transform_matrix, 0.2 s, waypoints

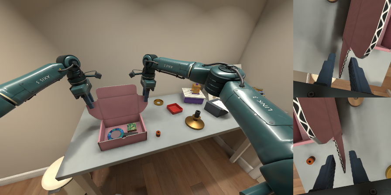R 591 -132 178, -1 14 -99, 100 3 0, 26. L 587 151 187, 1 -14 -99, -100 -3 0, 25. Base. Head -14 31. Camera 117 -22 479, 83 -21 -52, -25 -97 0
right matrix: -0.030 1.000 -0.005 0.591 0.989 0.031 0.144 -0.132 0.144 -0.001 -0.990 0.178; gripper: 0.026
left matrix: 0.029 -1.000 0.007 0.587 -0.989 -0.030 -0.142 0.151 0.142 -0.003 -0.990 0.187; gripper: 0.025
base: 0.000 0.000 0.000
head: -0.248 0.545

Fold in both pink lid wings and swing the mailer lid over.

right matrix: -0.032 0.999 -0.004 0.591 0.989 0.032 0.145 -0.131 0.145 0.000 -0.989 0.177
left matrix: 0.028 -1.000 0.008 0.587 -0.989 -0.029 -0.142 0.150 0.142 -0.004 -0.990 0.185
